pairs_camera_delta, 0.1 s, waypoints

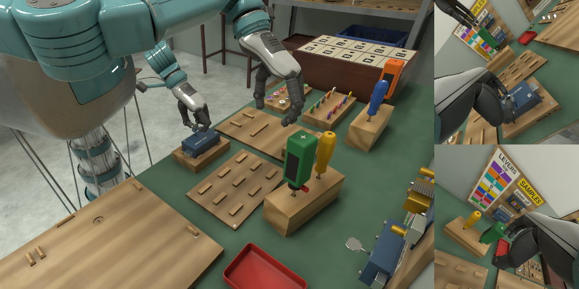R 108 -65 501, 1 83 56, 58 45 -68, 59, tips 15 10 124, 21 84 126, 4 84 126. L -56 -40 765, 13 82 55, -78 -26 57, 8, tips 17 -30 106, 18 -63 108, 6 -43 74. Base. Camera 1317, -3 -79 -61

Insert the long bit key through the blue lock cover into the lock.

R: position x=+0 y=+0 z=+0 grip=+1 thumb thumb_x=+0 thumb_y=+0 thumb_z=+1 index index_x=+0 index_y=+0 index_z=+0 middle middle_x=+0 middle_y=+1 middle_z=+0 | L: position x=+0 y=-3 z=-2 rotation rx=+0.0 ry=-0.2 rz=+0.0 thumb thumb_x=+0 thumb_y=+0 thumb_z=+0 index index_x=-1 index_y=+1 index_z=+0 middle middle_x=+0 middle_y=+0 middle_z=+0 | base forward=+0 left=+0 turn_left=+0.0
